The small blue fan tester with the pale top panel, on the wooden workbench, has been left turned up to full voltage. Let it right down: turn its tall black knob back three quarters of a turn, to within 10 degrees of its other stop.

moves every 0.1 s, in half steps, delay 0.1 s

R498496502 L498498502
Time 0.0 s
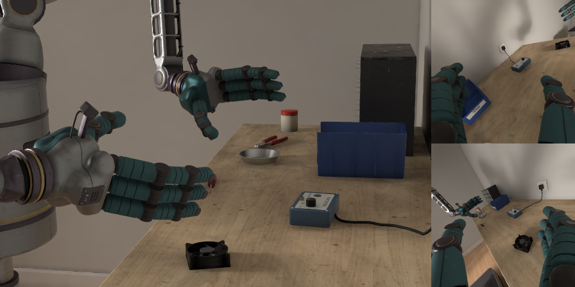C513 R469579559567507573564543437202t500381732i537616735m500616735r463616735e370475534 L513587724562514423426543448202t500620732i537383734m500383734r463383734e445466810

Ri500504499r500504499
Ri500517493r500517493 L498496502
Ri500527487r500527487
R498496502i500536478r500536478
hold
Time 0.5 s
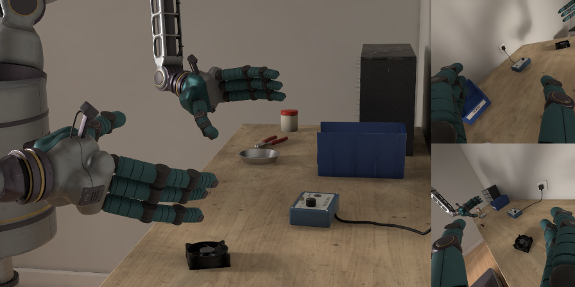C513 R469579559568507573564543437202t500381732i537644722m500616735r463644722e370475534 L513587724562514423426543448202t500620732i537383734m500383734r463383734e445466810

Ri500518487r500518487
Ri500510493r500510493
Ri500506495r500506495
Rt500501500
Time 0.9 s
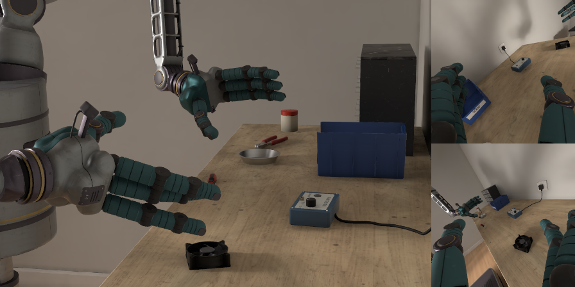C513 R469578559568507573564543437202t500380732i537663708m500616735r463663708e370475534 L513587724562514423426543448202t500620732i537383734m500383734r463383734e445466810

R502496506498500502500t500506500m500494500
R509496512496502506500t500511500i500501499m500489500r500501499
R519494521492504510500t500511500m500489500
R528492531489506515500t500510499m500489499
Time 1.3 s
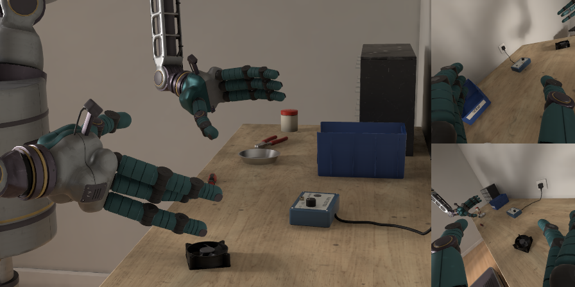C513 R471579561568511572561545435187t500391732i537664707m500606735r463664707e371471536 L513587724562514423426543448202t500620732i537383734m500383734r463383734e445466810

R534490536487506517500t500507500m500489500
R534492538487508519500t500506500m500489500
R536494536487508519500t500506500m500488500
R536494538487506519500t500507500m500489500
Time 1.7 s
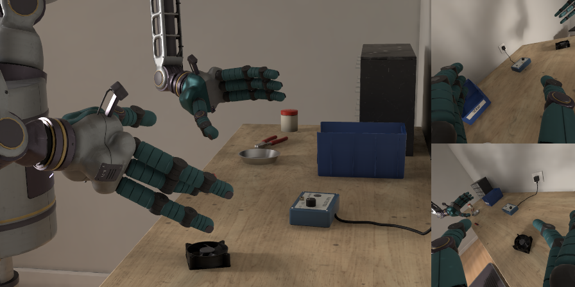C513 R479579569570526567552546428164t500399732i537664707m500592735r463664707e373458543 L513587724562514423426543448202t500620732i537383734m500383734r463383734e445466810

R538492538487506519500t500508500m500489500
R538492540487508517500t500508500m500488500
R538492540487508517500t500508499m500488500
R540494542489508519500t500509499m500488500
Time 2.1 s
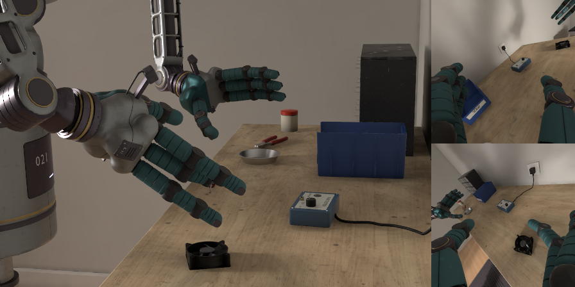C513 R487579576569538561543546422143t500407732i537664707m500579735r463664707e376450550 L513587724562514423426543448202t500620732i537383734m500383734r463383734e445466810

R544494542489508519500t500509500m500488500
R544494544487506519500t500509500m500488500
R544494544487506517500t500510500m500488500
R544494544489508517500t500511500m500488500
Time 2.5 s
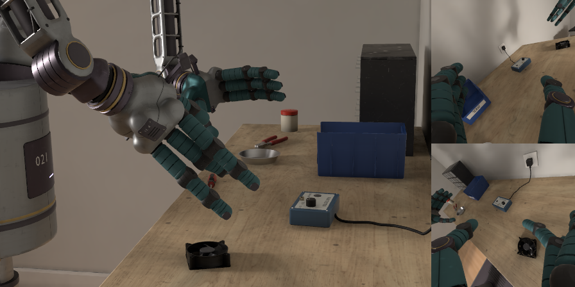C513 R498579586565554553531545416115t500419732i537664707m500562735r463664707e381439561 L513587724562514423426543448202t500620732i537383734m500383734r463383734e445466810

R544496544489510519500t500511500m500488500
R544496544489508519500t500510500m500488500
R546496544489508517500t500510500m500489500
R546496544489508515500t500511500m500495500
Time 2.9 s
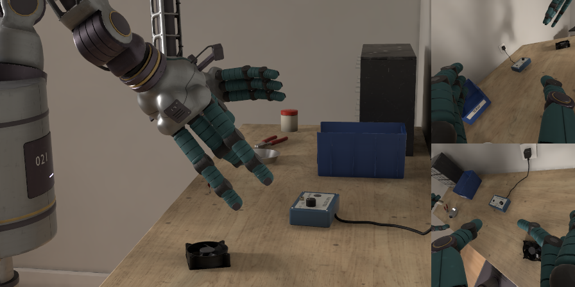C513 R508580595560565546520543412089t500431732i537664707m500548735r463664707e387434570 L513587724562514423426543448202t500620732i537383734m500383734r463383734e445466810

R546496544491508514500t500512500m500496500
R544498544491510516500t500512500
R544500544491510516500t500512500
R546500546491510514500t500512500
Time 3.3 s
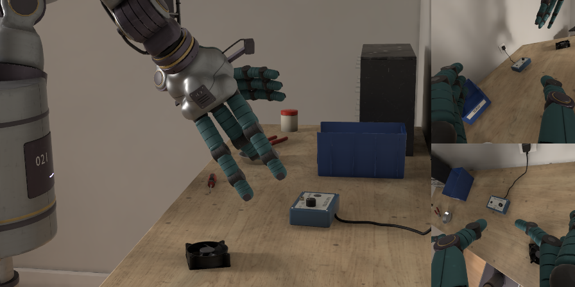C513 R518580604555575538509540409072t500444732i537664707m500544735r463664707e397430581 L513587724562514423426543448202t500620732i537383734m500383734r463383734e445466810

R546502544491510514500t500503499i500499501m500494499r500499501
R544504544493510514500t500510497i500493506m500481495r500493506
R544504544493510514500t500504500i500501500m500501500r500501500
R546506544493512514500t500508499i500498502m500495499r500498502
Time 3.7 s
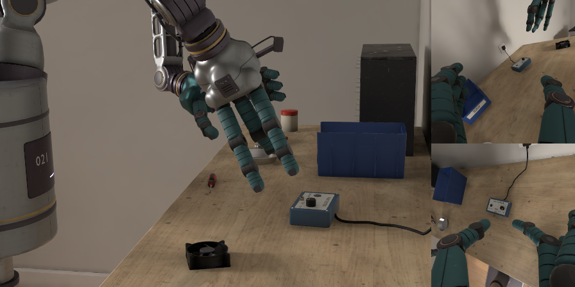C513 R528582613548582531497537407051t500454731i537661710m500533732r463661710e409429597 L513587724562514423426543448202t500620732i537383734m500383734r463383734e445466810

R544510544493514514500t500500501i500504497m500511502r500504497
R544514542495514514500t500499501
R542518540496514510500
R540522538500516508500
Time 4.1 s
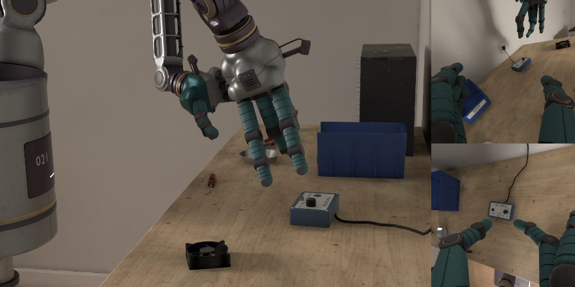C513 R537585621542587525486534407060t500454732i537665706m500542734r463665706e419430612 L513587725562514423426543448202t500620732i537383734m500383734r463383734e445466810

R536526532504516508500
R529530527506516508500
R521528519502516508500
R513522513499512512500
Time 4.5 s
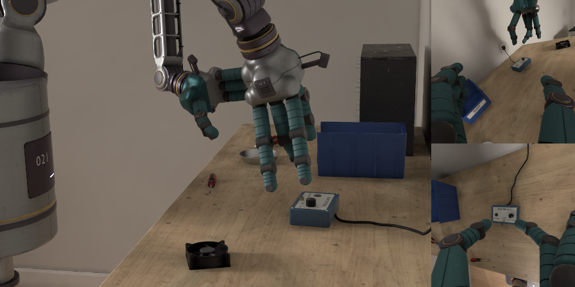C513 R544591628538589524472536411062t500454732i537665706m500544734r463665706e429436624 L513587725562514423426543448202t500620732i537383734m500383734r463383734e445466810

R508514508493510514500
R504514506491508516500
R504512506491506516500
R504512502489506519500
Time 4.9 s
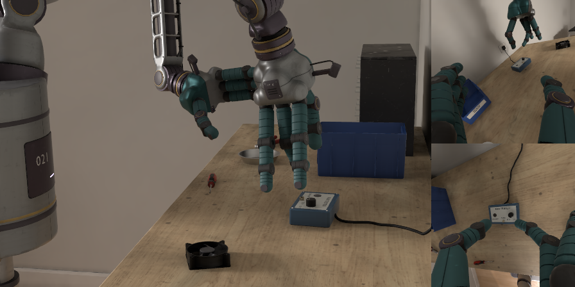C513 R546596630528594518461528412062t500454732i537665706m500544734r463665706e436442638 L513587725562514423426543448202t500620732i537383734m500383734r463383734e445466810

R504512502489506519500
R502514504489506519500
R500514502489506517500
R500516502489506517500
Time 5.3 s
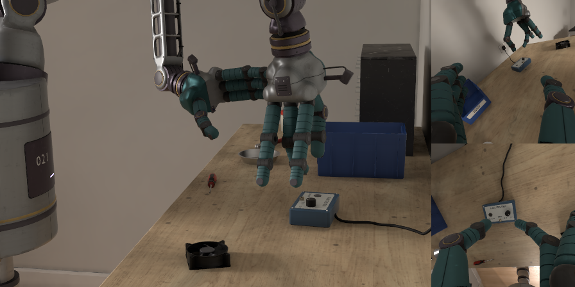C513 R547599630515598510453516413062t500454732i537665706m500544734r463665706e442451650 L513587725562514423426543448202t500620732i537383734m500383734r463383734e445466810

R502518502489506517500
R502522500489508517500
R500524500491508512500
R498524498494508508500
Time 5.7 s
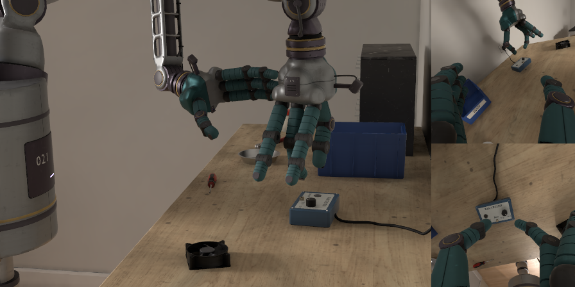C513 R547604631501600501446501416062t500454732i537665706m500544734r463665706e450466659 L513587725562514423426543448202t500620732i537383734m500383734r463383734e445466810

R498516496498506502500
R496506496
R496498498
hold
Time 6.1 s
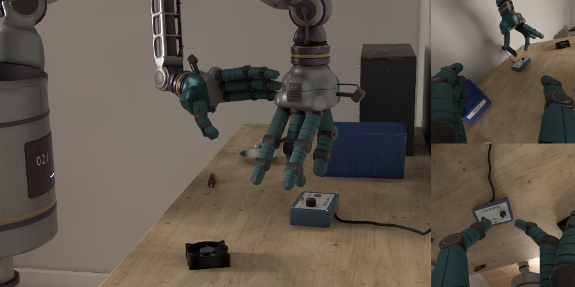C513 R547607630500600500444500417062t500454732i537665706m500544734r463665706e451469660 L513587725562514423426543448202t500620732i537383734m500383734r463383734e445466810

hold
hold
hold
R496494496
R496494494
